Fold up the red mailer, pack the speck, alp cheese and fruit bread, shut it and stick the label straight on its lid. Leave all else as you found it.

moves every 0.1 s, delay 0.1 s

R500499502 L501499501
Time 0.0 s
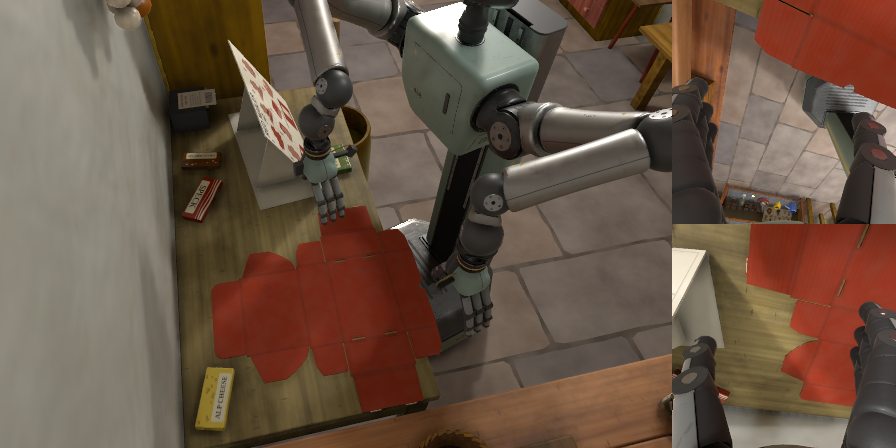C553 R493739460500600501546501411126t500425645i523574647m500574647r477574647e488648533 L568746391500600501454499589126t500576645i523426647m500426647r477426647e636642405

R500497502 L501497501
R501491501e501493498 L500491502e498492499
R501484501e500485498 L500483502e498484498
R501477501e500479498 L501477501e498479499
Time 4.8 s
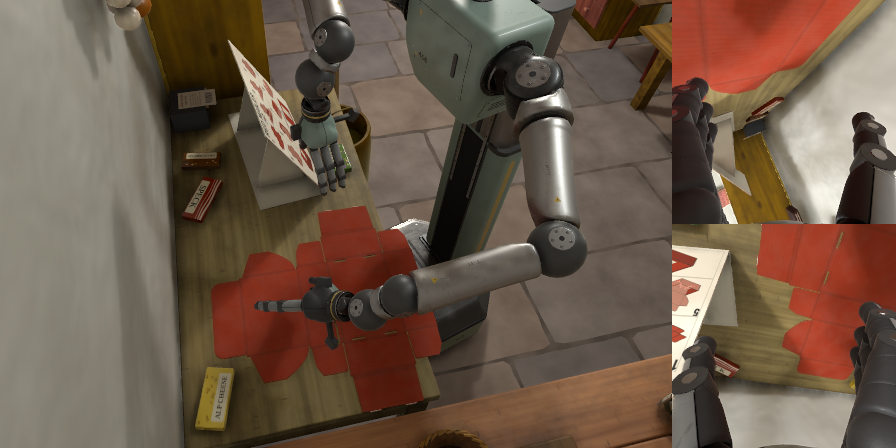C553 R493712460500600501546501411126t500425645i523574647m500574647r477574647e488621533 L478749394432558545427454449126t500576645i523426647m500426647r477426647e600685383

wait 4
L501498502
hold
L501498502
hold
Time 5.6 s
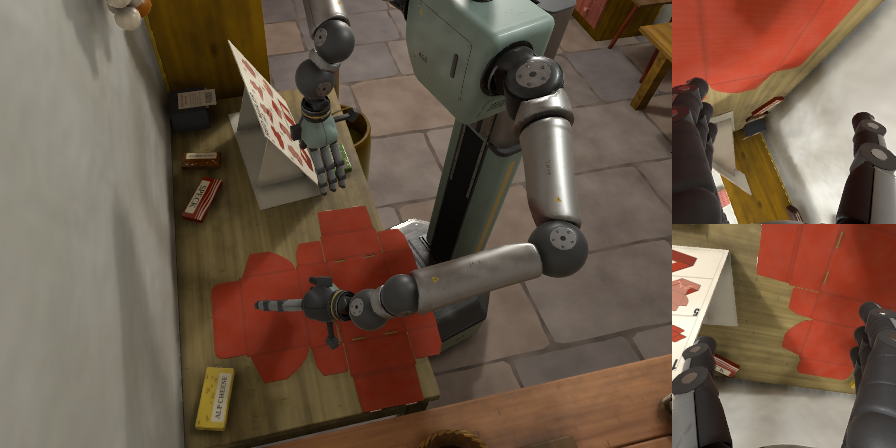C553 R493712460500600501546501411126t500425645i523574647m500574647r477574647e488621533 L479749395432558544427454449126t500576645i523426647m500426647r477426647e601685383

hold
B500501500
B497505498
B493513495
B489522491
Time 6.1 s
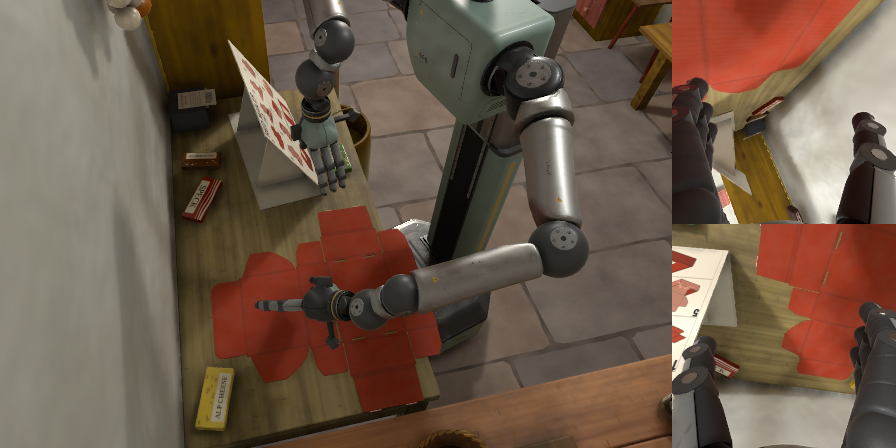C553 R494713460500600501545500411126t500425645i523574647m500574647r477574647e490621532 L479749394432558545427454450126t500576645i523426647m500426647r477426647e602685381

B486531488
B482538485
B479545483
B477549481
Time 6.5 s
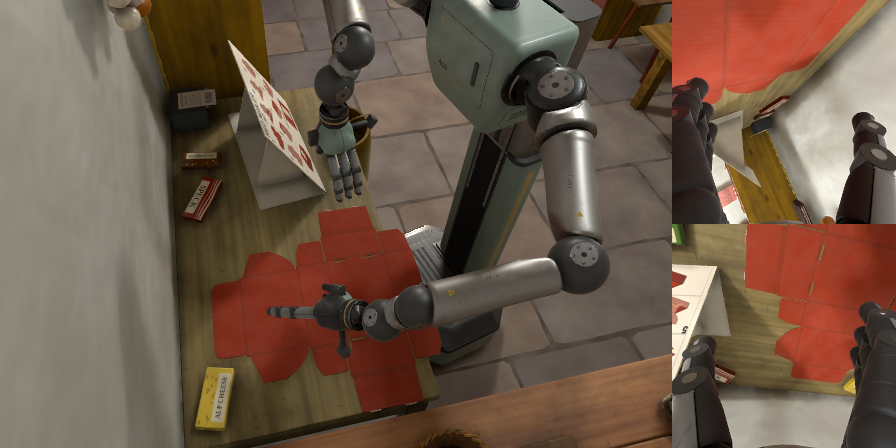C553 R506712453500600501542501409126t500425645i523574647m500574647r477574647e505621525 L488749388434558548425454453126t500576645i523426647m500426647r477426647e610685370

B474555478
B473557477
B472560477
B472562476
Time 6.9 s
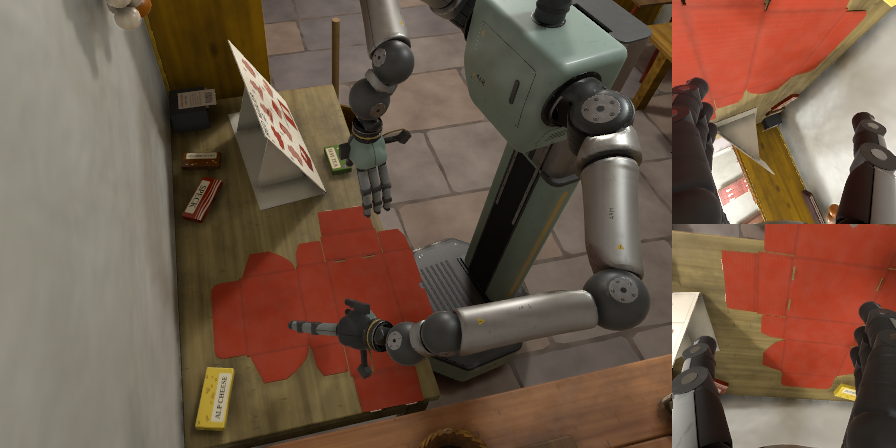C553 R523712442500600501535501406126t500425645i523574647m500574647r477574647e526621514 L501749379437558552422454458126t500576645i523426647m500426647r477426647e620685353

B472562476
B472561476
B473558477
B474554478
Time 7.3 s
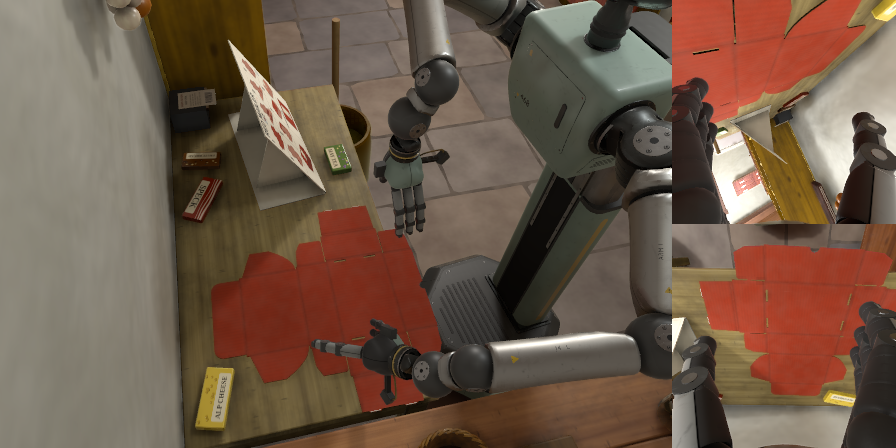C553 R540712429500600501528501404126t500425645i523574647m500574647r477574647e548621501 L513749367441558557419454464126t500576645i523426647m500426647r477426647e630685333

B477548481
B479543483
B482537485
B486529488
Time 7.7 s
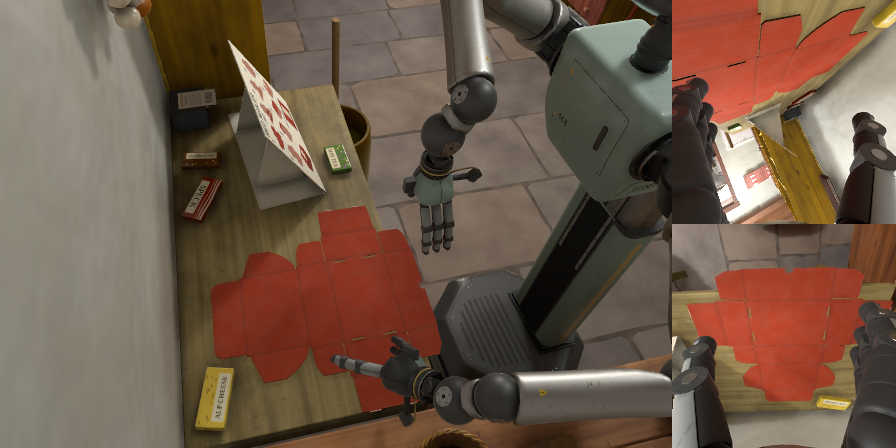C553 R551712419500600501523501403126t500425645i523574647m500574647r477574647e564621491 L522749359445558560417454468126t500576645i523426647m500426647r477426647e637685318

B490522492
B493514495
hold
hold
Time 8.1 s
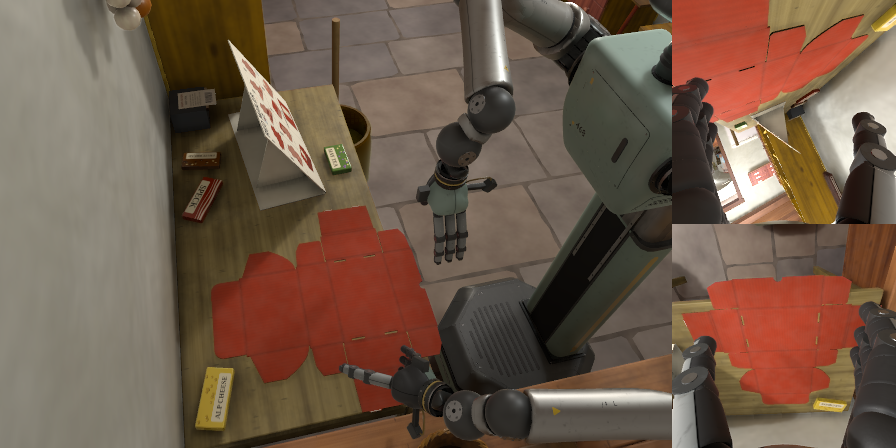C553 R555712415500600501521501402126t500425645i523574647m500574647r477574647e569621487 L525749356446558561417454470126t500576645i523426647m500426647r477426647e639685313

hold
hold
hold
hold
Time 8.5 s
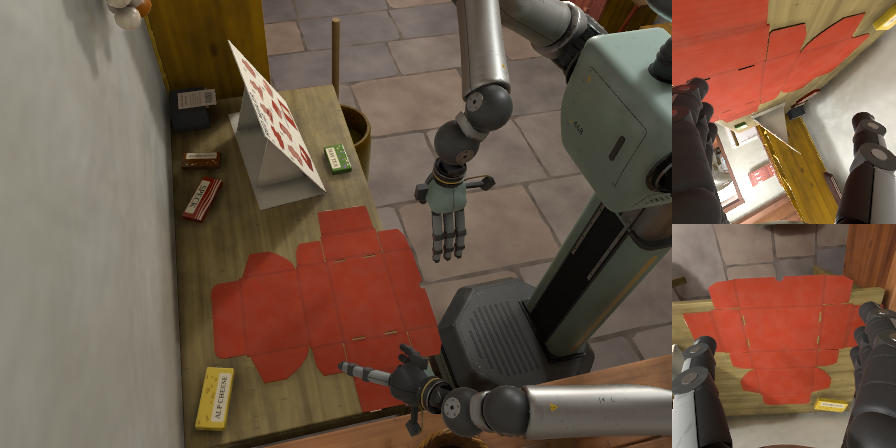C553 R555712416500600501521501402126t500425645i523574647m500574647r477574647e569621487 L524749356446558561417454470126t500576645i523426647m500426647r477426647e639685313

hold
hold
hold
hold
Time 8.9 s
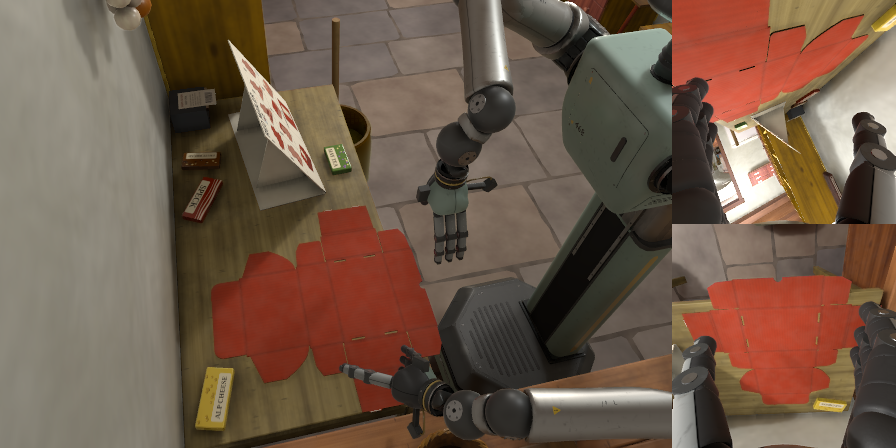C553 R555712416500600501521501402126t500425645i523574647m500574647r477574647e569621487 L525749356446558561417454470126t500576645i523426647m500426647r477426647e639685313

R485515512497493501500 L498502506502492492500t500498500i500502500m500502500r500502500
R470531521495486502500 L494506510504484485500t500495500i500505500m500505500r500505500
R462539528494484502500 L491508513505480482500t500492500i500508500m500508500r500508500
R462539528494484502500 L491508513505480481500t500490500i500510500m500510500r500510500
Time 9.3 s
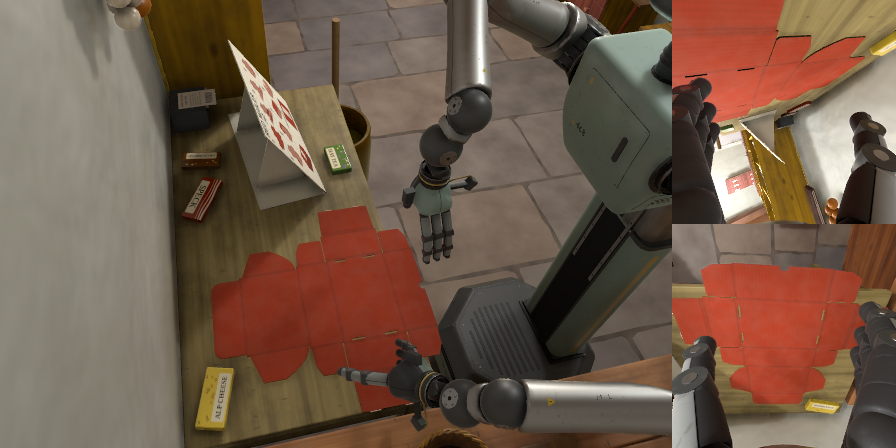C553 R542726424498600494540495409126t500425645i523574647m500574647r477574647e564627496 L522752360446567552419475448119t500569645i523433647m500433647r477433647e636686315

R464538527494484502500e487520523 L492507512505481481500t500490500i500510500m500510500r500510500
R465536524494484503500 L493506511505481482500t500491500i500511500m500511500r500511500
R465536525494484503500 L493507511505480481500t500493500i500511500m500511500r500511500
R464537526494484503500 L492508511505481481500t500494500i500511500m500511500r500511500
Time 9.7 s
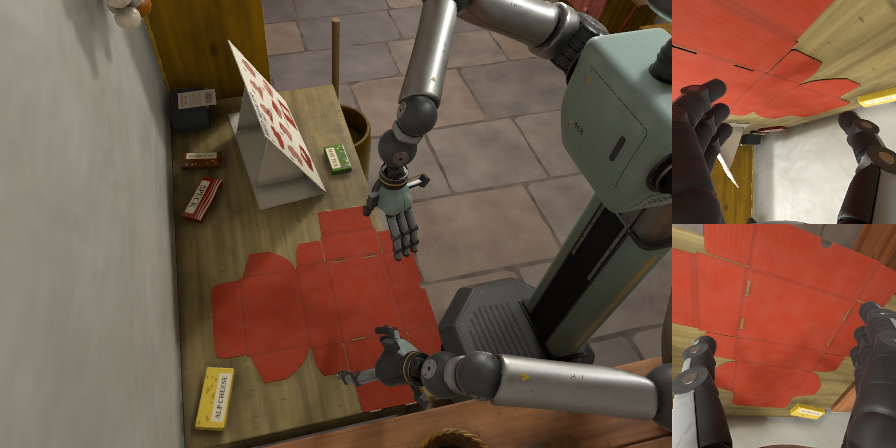C553 R526742435498599485561489422126t500425645i523574647m500574647r477574647e558636506 L518756364453578542434501425095t500559646i523446647m500446647r477446647e627687319

R463537526494485503500e489533519 L491507512504481482500t500494500i500511500m500511500r500511500
R463537526494484503500e489539518 L492507512504481482500t500493500i500511500m500511500r500511500
R463537526494484502500e491541515 L492507512505481481500t500492499i500504500m500504500r500504500
R467534524495485502500e493541509 L492507511505481482500t500491499i500505500m500505500r500505500
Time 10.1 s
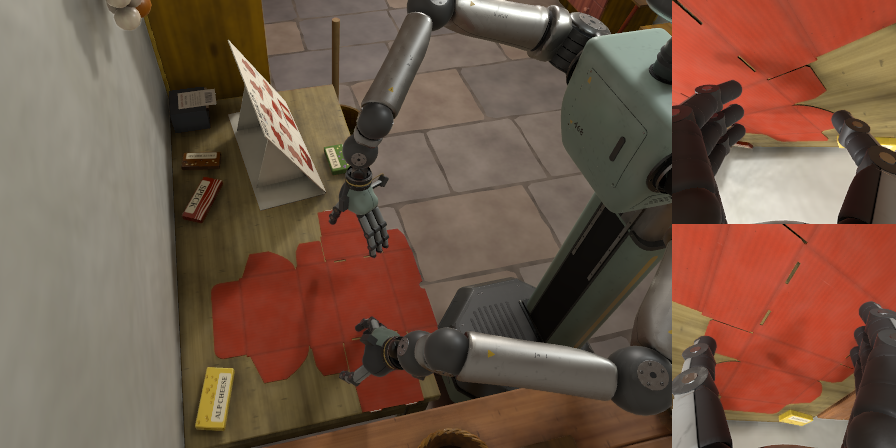C553 R510759446500597476578485439126t500425645i523574647m500574647r477574647e554651514 L514760369465586536461522411078t500552645i523456647m500456647r477456647e614687327

R480522515497491502500 L492508511505480481500t500490500i500504500m500504500r500504500
R494506506 L492507510505481482500t500501500i500501500m500501500r500501500
L497504507503489489500t500492500i500506500m500506500r500506500
R502498500500500501500 Lt500500499i500501500m500501500r500501500
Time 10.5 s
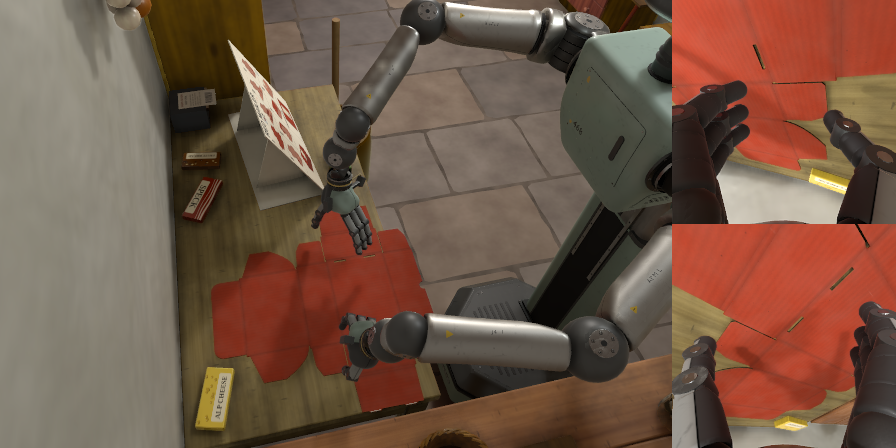C553 R506763448500597474581485444126t500425645i523574647m500574647r477574647e553658516 L511763372476591535486532406071t500548645i523459647m500459647r477459647e602686338

L502499500t500496500
Lt500499500i500499500m500499500r500499500
Lt500487499i500506499m500506499r500506499
Lt500499500i500499500m500499500r500499500
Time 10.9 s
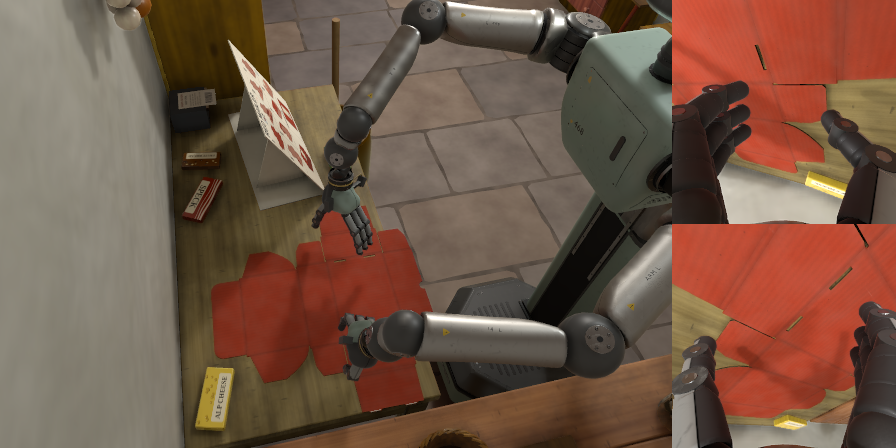C553 R506763448500597474582485444126t500425645i523574647m500574647r477574647e553658516 L511763372476591535486532406064t500543645i523461647m500461647r477461647e602686338

R502499501 Lt500498500i500500499m500500499r500500499
Lt500502500i500497500m500497500r500497500
Lt500501500
hold
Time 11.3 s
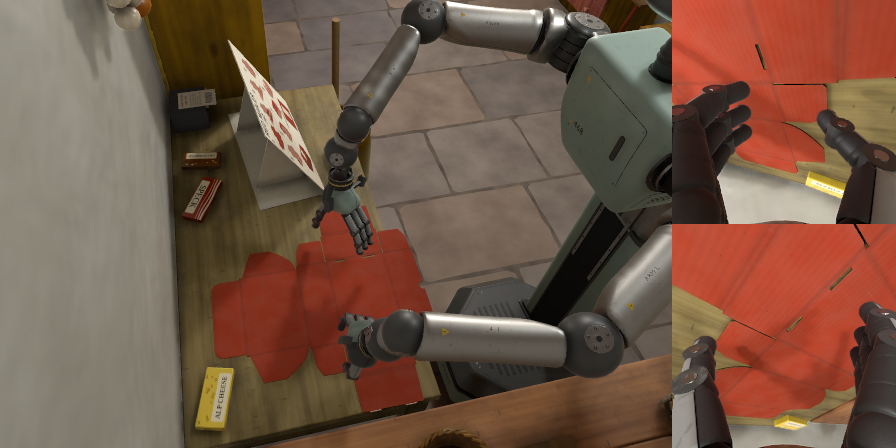C553 R506762448500597474582485444126t500425645i523574647m500574647r477574647e553658517 L511763372476591535486532406063t500541645i523461646m500461646r477461646e602686338

hold
R501513500 L501513500
R502526499 L501527499
R501526499 L501527499
R501518500 L502518501
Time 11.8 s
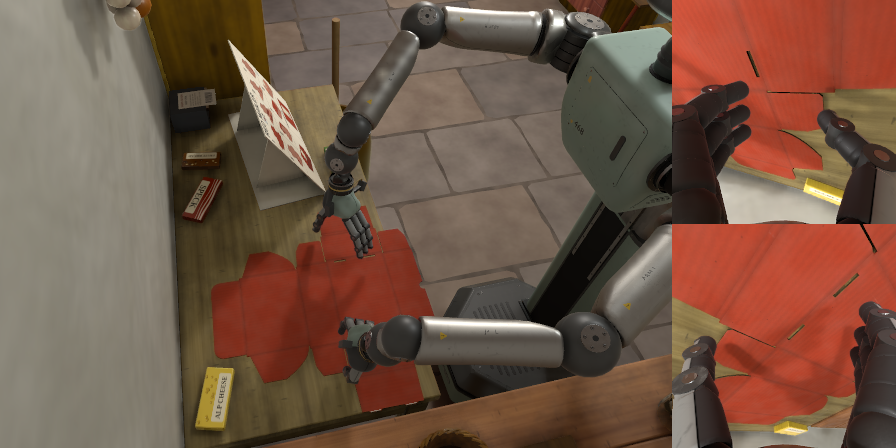C553 R507770448500597474582485444126t500425645i523574647m500574647r477574647e553663514 L511771371476591535486532406063t500541645i523460646m500460646r477460646e601690340

R509509503 L509508508
R517502506 L516505516
R520501513 L521505520
R522500518t500502501 L524505521t500502501
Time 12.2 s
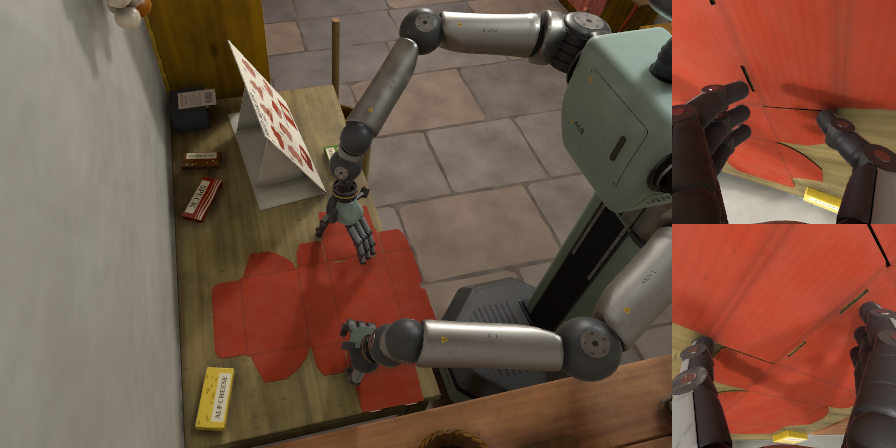C553 R511773449499597475582486444126t500423644i523574647m500574647r477574647e553663519 L515772375475591534486531406063t500541644i523460646m500460646r477460646e605692337

R522500521 L525505522
R522500521t500503501 L525506522
R522500520e505496521 L525506522
R520499519t500503501e505495519 L523504519e508505495
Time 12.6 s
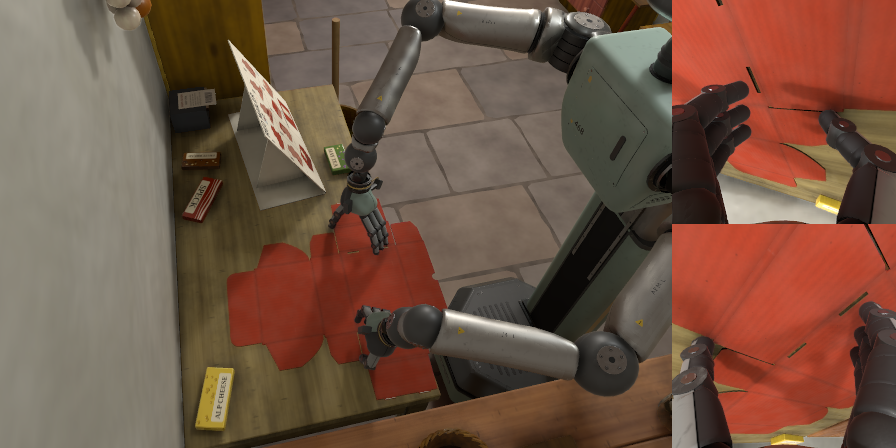C553 R520773457499597474582486444126t500423644i523574647m500574647r477574647e555662530 L523772383474591533486530406064t500543645i523460646m500460646r477460646e611696332

R511491513e504493513 L514496510
R501483504500500499500 L502488500504499500500t500499500
R503486489503500499500t500500501 L488485491512498505500
R510494477507500499500t500499500 L481489485519497509500
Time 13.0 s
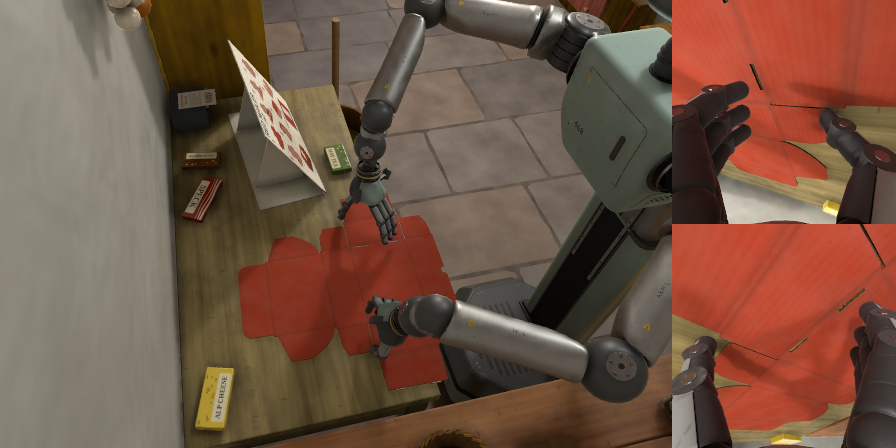C553 R523769461500597475582486444126t500425645i523574647m500574647r477574647e556658532 L526769386474589537486534407064t500543645i523460646m500460646r477460646e614695330

R515499470509500500500 L478495481522497511500
R517502469509500500500 L477497482524497513500
R517504470509499500500 L477498484524496513500
R516504471508499500500e498501451 L476499485523496513500
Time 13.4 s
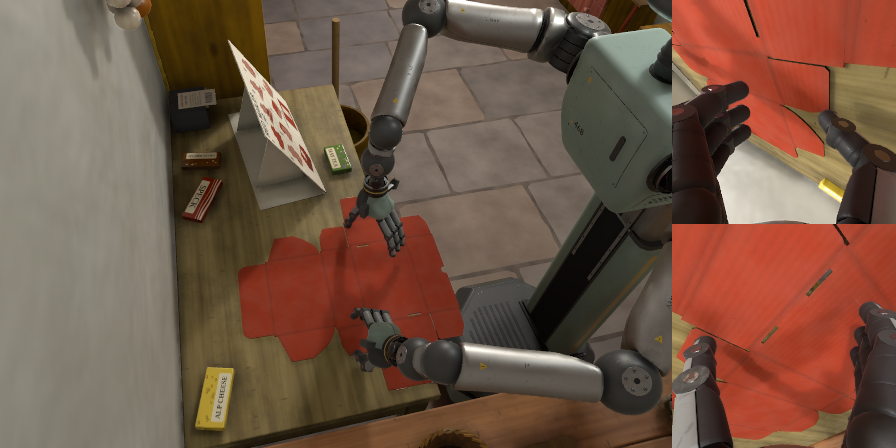C553 R530769447500599489582494443126t500425645i523574647m500574647r477574647e553658514 L514767378456563564482564425064t500542645i523460646m500460646r477460646e620702329

R516504472508500500500 L476499487523496513500
R515504474508500501500 L479499488522496512500
R511503483 L488499493514498507500
R504500496501500500500 L497498499504499503500
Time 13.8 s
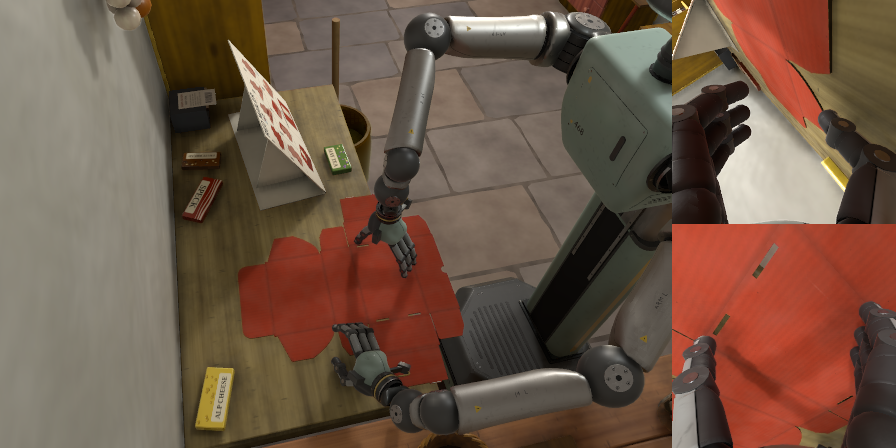C553 R535771436500600499582500443126t500424645i523574647m500574647r477574647e554659497 L505767373446535576474579445064t500542645i523460646m500460646r477460646e614707336

hold
R500498503500500500500
hold
hold
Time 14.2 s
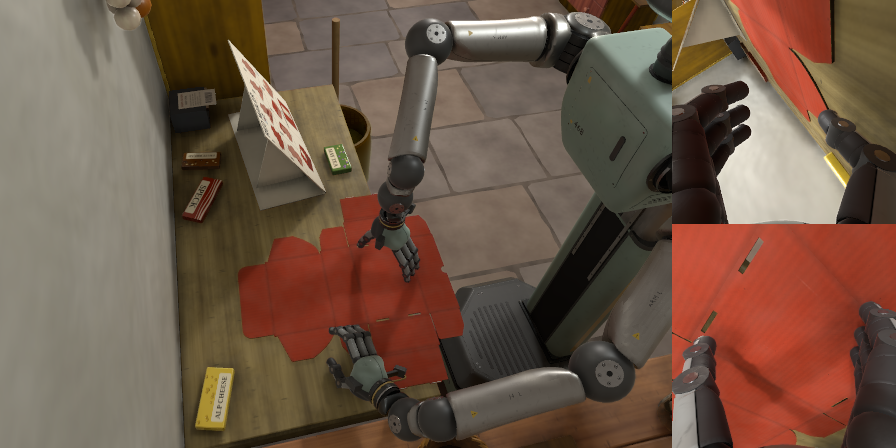C553 R535771436500600500582500443126t500424645i523574647m500574647r477574647e554659496 L505766373445534576473580446064t500542645i523460646m500460646r477460646e615708336

R501500501
R501500499 L501498500
R500501495 L500495496
R499505494 L500495495
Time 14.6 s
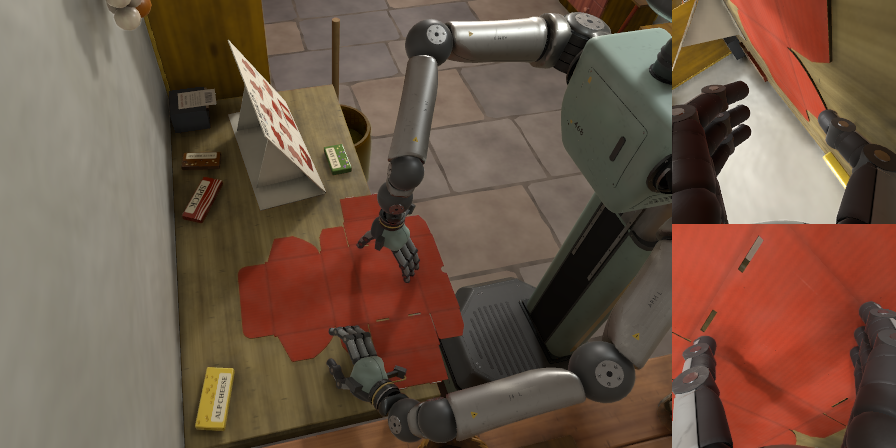C553 R535771435500600500582500443126t500424645i523574647m500574647r477574647e554659495 L505766372445534576473580446064t500542645i523460646m500460646r477460646e615707336

R500511497
R501511500499500503500
R503504502498500508500 L501498502
R504499503498500512500
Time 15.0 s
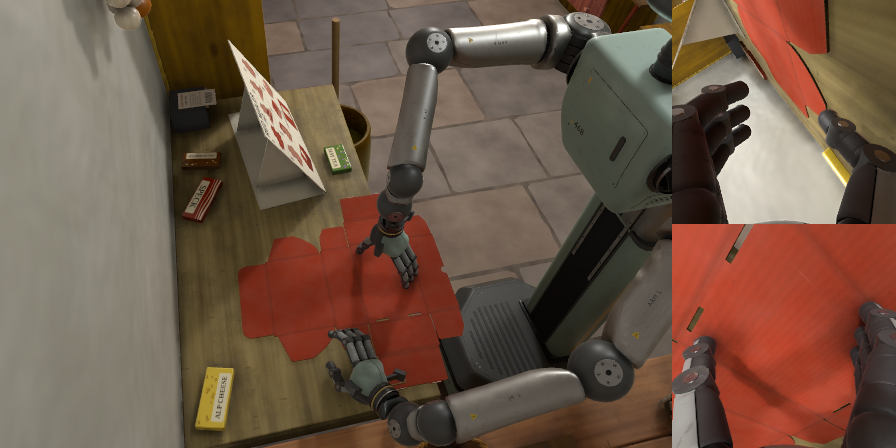C553 R535775434497600499582502443126t500424645i523574646m500574646r477574647e554661495 L504765371445534576473580446064t500542645i523460646m500460646r477460646e614707336

R505499502498500514500
R505498502498500514500
R505498502498500514500e501495497
R504499501498500511500
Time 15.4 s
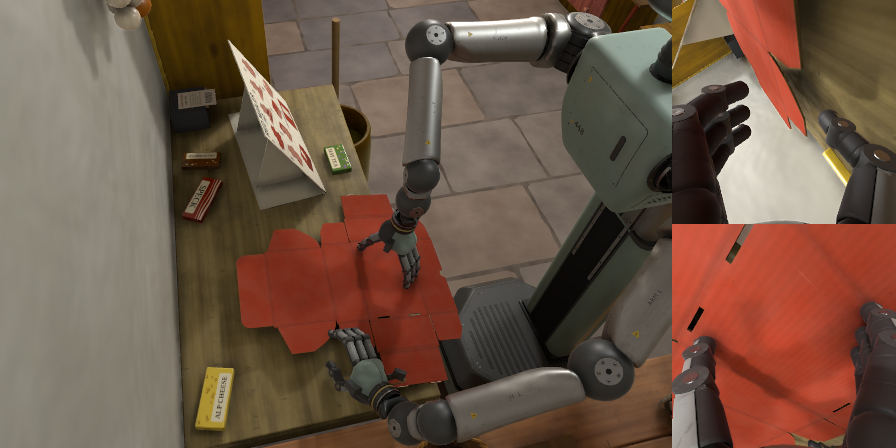C553 R536773434476597495580517443126t500424645i523574646m500574646r477574646e554658497 L504765371445534576473580446064t500542645i523460646m500460646r477460646e614707336

R502500501
hold
L501499501
hold
L500499510500501500500
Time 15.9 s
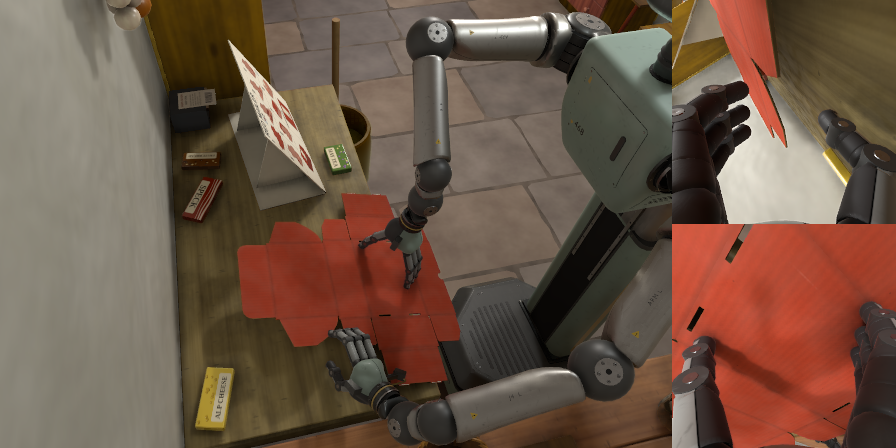C553 R536773434472596494579519443126t500424645i523574647m500574647r477574647e554658497 L504765371445534576473580446064t500542645i523460646m500460646r477460646e614707336

L497499527502501500500
L495499538503501500500
L495499540502502500500
R500501501501501500500 L495499540502502501500
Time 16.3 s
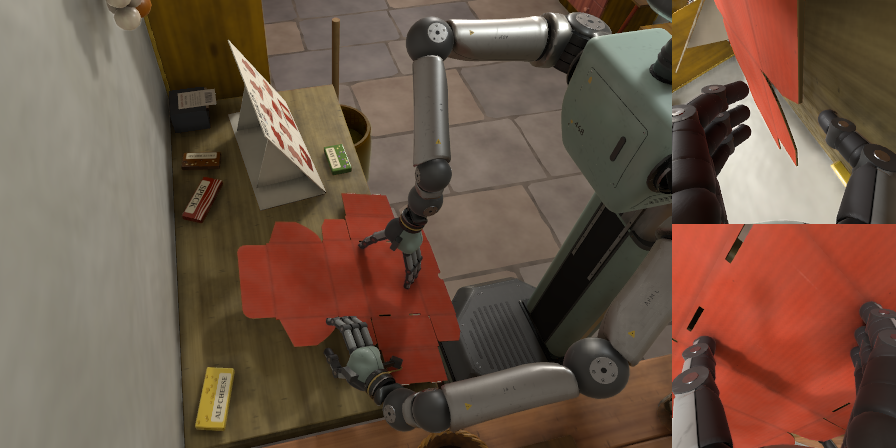C553 R536773434472596494580519443126t500424645i523574646m500574647r477574647e554658497 L503765382446532578473581448064t500542645i523460646m500460646r477460646e613710340

R500502501501501499500 L495499538502502502500
R499504501502500494500 L499500530502504503500
R497508501503500487500 L504499517500506505500
R496510501504500484500 L508497506497508508500
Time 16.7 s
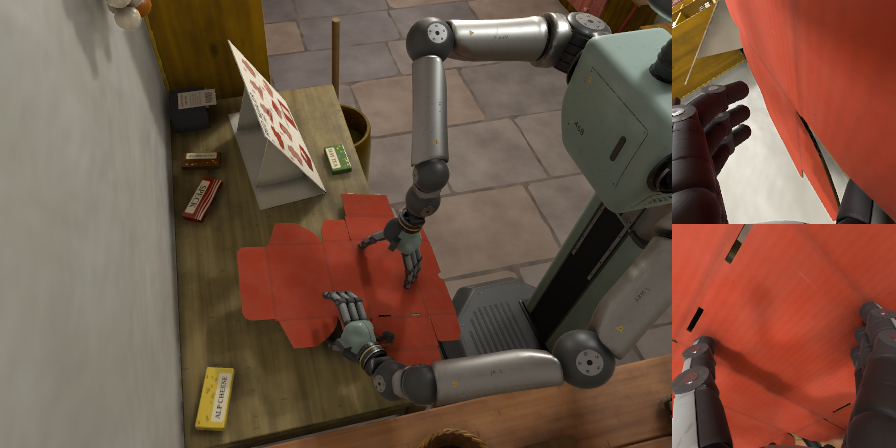C553 R536773434480598496581514443126t500424645i523574646m500574647r477574647e554659496 L502765397450528582467581452064t500542645i523460646m500460646r477460646e610712344

R497510501504500485500i500499501 L513495502495510511500
R498509501503500489500 L516492503493511514500t500499500
R500508501m500499501 L518490503492511515500t500497500
R501507501500501498500 L519489504491510514500
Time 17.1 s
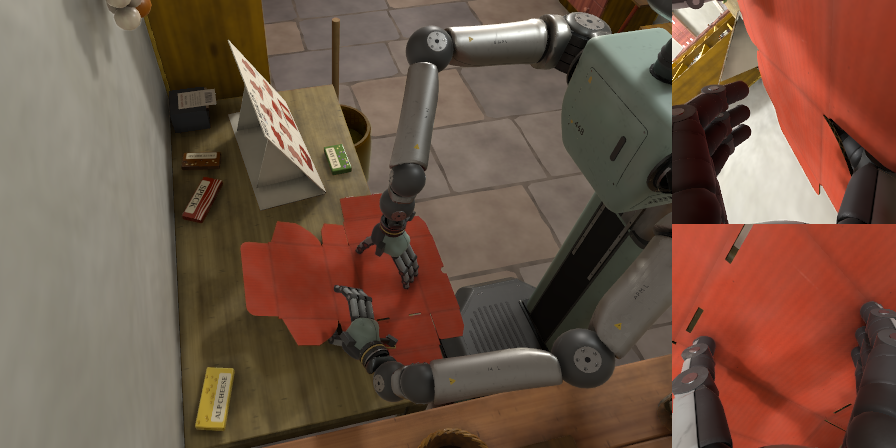C553 R535775434499600500582501443126t500424645i523575647m500575646r477575646e554662493 L508763398458526587443567453066t500545645i523460646m500460646r477460646e611709341

R501507502t500501500r500499501 L520490505490509514500t500496500
L521492505488509514500t500495500
Ri500498500 L521495506487508514500
Rm500498500r500498500 L521498506487507514500t500494500
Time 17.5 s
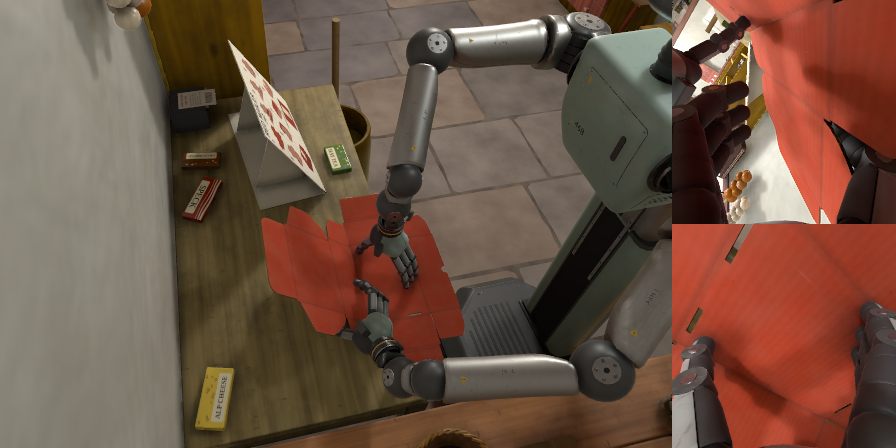C553 R535775434500600500582500443126t500424644i523575647m500575647r477575647e554662493 L515760399463531588426547452066t500544645i523460646m500460646r477460646e617706333

L521500507487506513500t500494500
Rt500502501 L520503507486506513500t500494500
L519505507487507514500
L517507507487507514500
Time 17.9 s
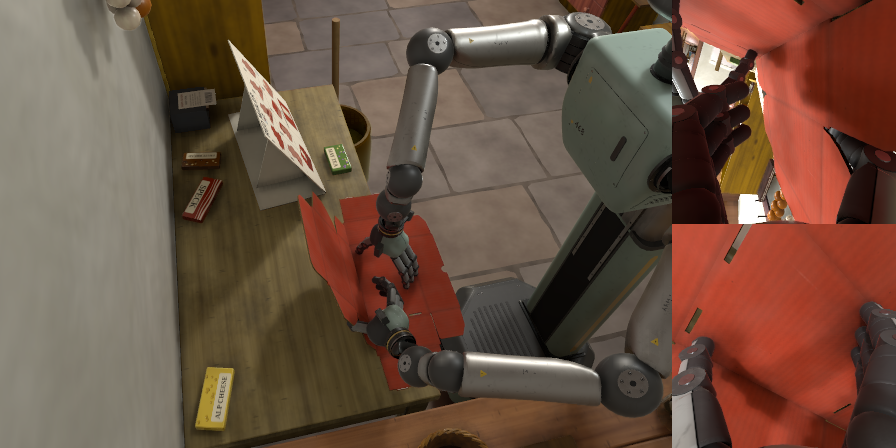C553 R535775433500600500582500443126t500423644i523574646m500574646r477574646e554662493 L524761400464541584413518453064t500542645i523460646m500460646r477460646e623703327

Rr500498501 L516509508487507514500t500495500
Rt500503502 L514511508487508513500
Ri500498501 L512512509487510512500t500495500
Rm500498501 L508513509487510510500
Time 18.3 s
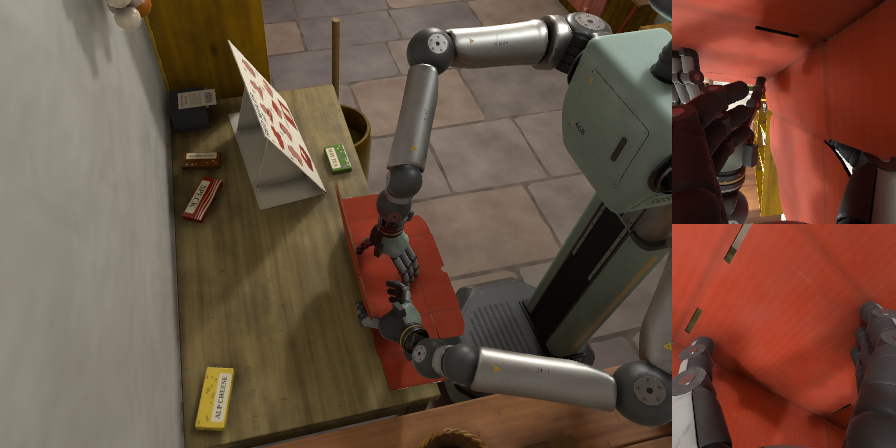C553 R535775433500600500582500443126t500423644i523574646m500574646r477574646e554662493 L529765401463548580408494461063t500541645i523460646m500460646r477460646e626701324

Rt500504502 L505514509489508507500
L503515508492506504500
L503515506
Rr500498501 L503514505
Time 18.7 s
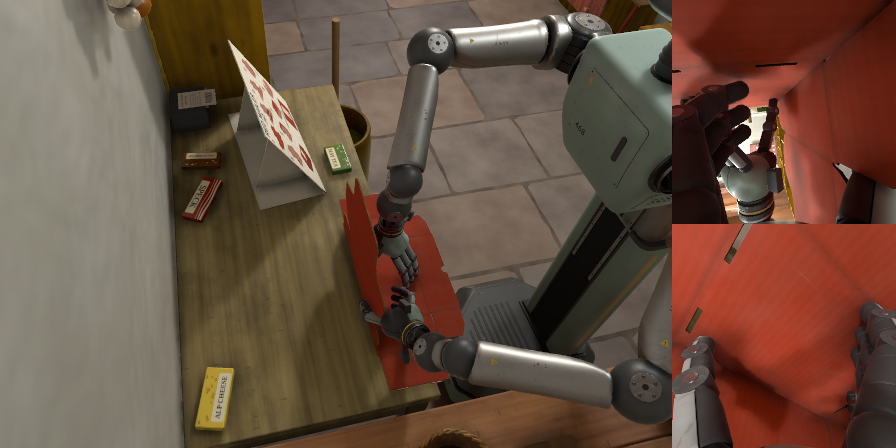C553 R535775433500600500582500443126t500424645i523574646m500574646r477574646e554662493 L531769403466554577406480472063t500541645i523461646m500460646r477460646e623700325

L503514504
Ri500499501 Lt500496500
Rt500504501m500499501r500499501 Li500498501
hold
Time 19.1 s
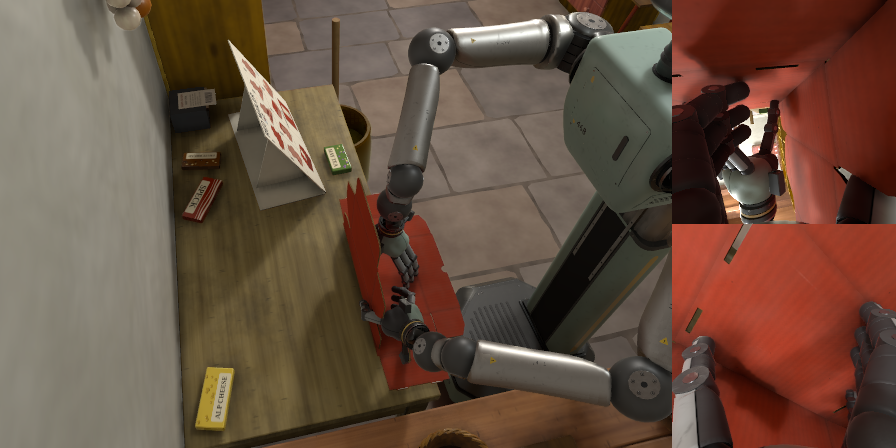C553 R535775434500600500582500443126t500424645i523574647m500574646r477574646e554662493 L531769403466554577406481472063t500541645i523461646m500460646r477460646e623700326

R501499508498498501500i500498501 L503514503i500498502
R503484519494493503500 L504515502t500497500
R503473530492488505500i500498501e498473551 L505515502i500498502
R502471535490486506500t500499500i500501500m500501500r500501500e502473558 Li500498502
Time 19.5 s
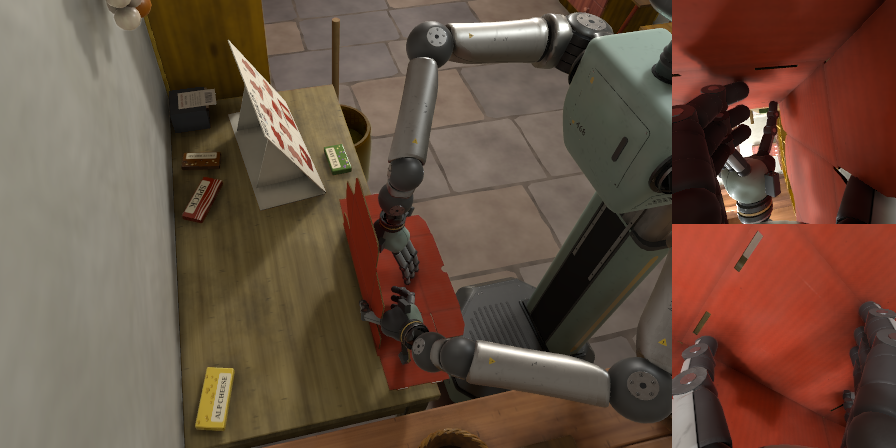C553 R536769440496600492588500452126t500427646i523573647m500573647r477573647e553656506 L531769403466554577406481472063t500541645i523461646m500460646r477460646e623700326

R500479538490485505500r500501499e506481561 L505516501i500497502
R497489540491484503500t500498499i500501499m500501499e509494560
R495496543492483503500e513506565
R494499544492483503500e517513564 Li500495501
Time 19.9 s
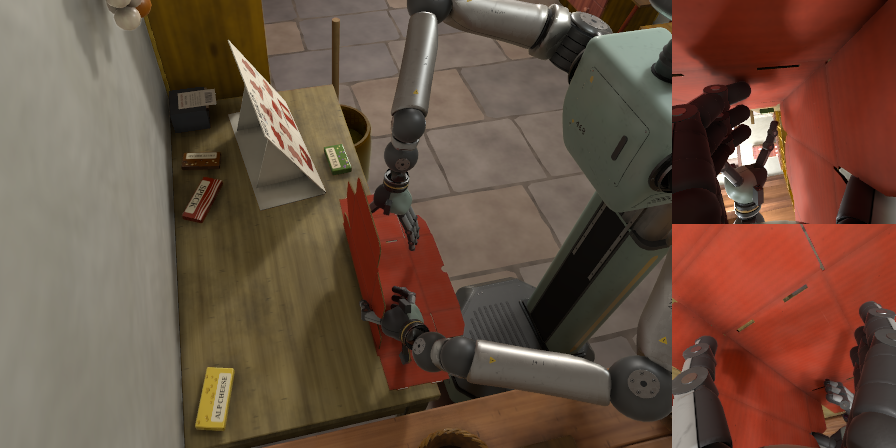C553 R535763455493598479596500471126t500425645i523574647m500574647r477574647e558652534 L531769403467554577406481472063t500541645i523462646m500460646r477460646e623700326

R493500541492483503500t500499500e520517558
R490500536492483503500e520514547 Li500494501
R484502526492483503500 L505516501
R477503513491484502500 Lt500497501i500494502
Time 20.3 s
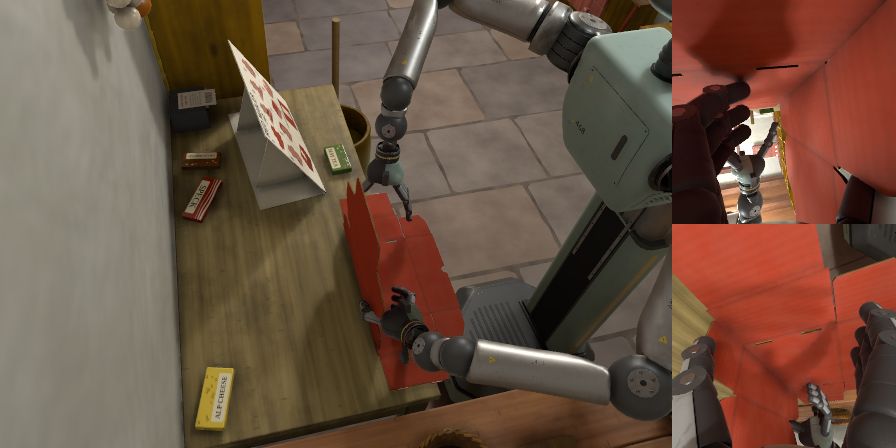C553 R531763472497593464600503499126t500424645i523574647m500574646r477574646e566658554 L531769403466554577406481472063t500541645i523462646m500460646r477460646e623700326

R478504501490486500500e501516505 Li500493502
R487505488487490499500e499521503
R500505484485494499500e503520506
R515504487485498499500 Li500492501
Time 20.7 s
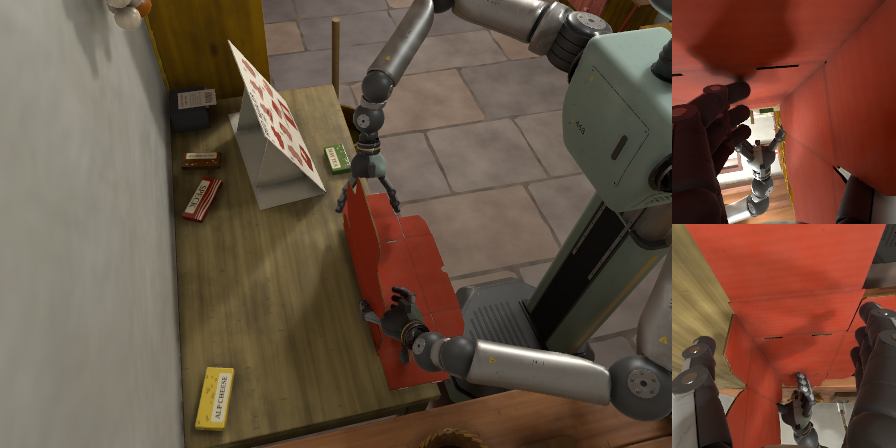C553 R525765470504586449599504514126t500424645i523574646m500574646r477574646e567665557 L531769403467554577406481472063t500542645i523461647m500460646r477460646e623700326

R526503490487500499500 Lt500497500
R531502492490501499500
R531502489493501500500 Li500491501
R528502483496501501500
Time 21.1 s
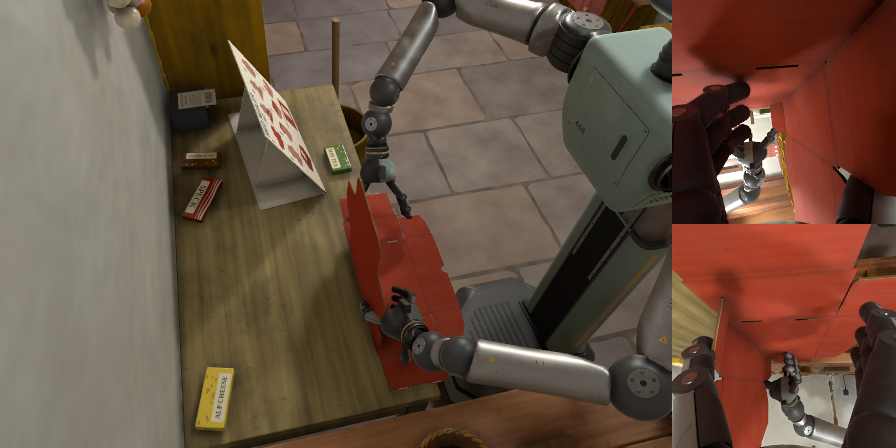C553 R538766464504576435599506513126t500423644i523574646m500574646r477574646e572671564 L531769403466554577406481472063t500541645i523462646m500460646r477460646e623700326

R522501476497501501500
R515501471498501501500t500502501 Li500490501
R507501469499501501500t500503501 Lt500498499
R499500469500501501500e484503477
